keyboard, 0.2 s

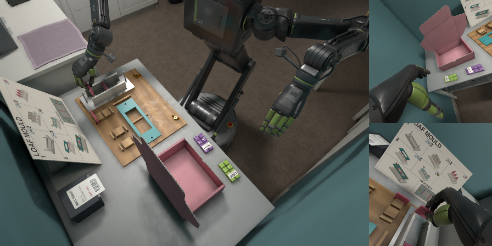R -390 799 678, -9 99 -8, -77 -12 -62, 1, tips 15 38 124, 24 54 125, 6 55 125, -10 42 56, -22 41 51. L 310 653 430, 0 100 0, 63 0 78, 96, tips 15 12 123, 21 -106 124, 4 -106 125, -13 -107 122, -28 -104 102. Base. Camera 942, 2 85 53, 100 -3 0

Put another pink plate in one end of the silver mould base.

R> a8 f8 w10 x1 L> a1
